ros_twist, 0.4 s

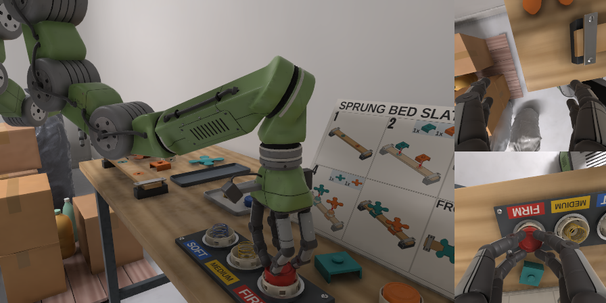R 200 -655 60, 0 0 -100, 34 94 0, 10, tips 19 -14 146, 18 12 147, -18 15 147, -18 -14 146. L 379 378 88, 0 0 -100, -47 -88 0, 126, tips 18 74 147, 18 -74 147, -18 -74 147, -18 74 147. Base. Camera -193 -935 347, 69 68 -24, 69 -72 -3

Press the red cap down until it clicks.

right_twist: {linear: {x: -0.001, y: 0.000, z: -0.035}, angular: {x: 0.00, y: 0.00, z: 0.00}}
right_gripper: {position: 0.000}
right_thumb: {thumb_x: 0.000, thumb_y: 0.012, thumb_z: 0.000}
right_index: {index_x: 0.000, index_y: -0.012, index_z: 0.000}
right_middle: {middle_x: 0.000, middle_y: -0.014, middle_z: 0.000}
right_ring: {ring_x: 0.000, ring_y: 0.014, ring_z: 0.000}
left_twist: {linear: {x: 0.000, y: 0.001, z: 0.000}, angular: {x: 0.00, y: 0.00, z: 0.00}}
left_gripper: {position: 0.126}
left_thumb: {thumb_x: 0.000, thumb_y: 0.000, thumb_z: 0.000}
left_index: {index_x: 0.000, index_y: 0.000, index_z: 0.000}
left_middle: {middle_x: 0.000, middle_y: 0.000, middle_z: 0.000}
left_ring: {ring_x: 0.000, ring_y: 0.000, ring_z: 0.000}
cmd_vel: {linear: {x: 0.000, y: 0.000}, angular: {z: 0.000}}
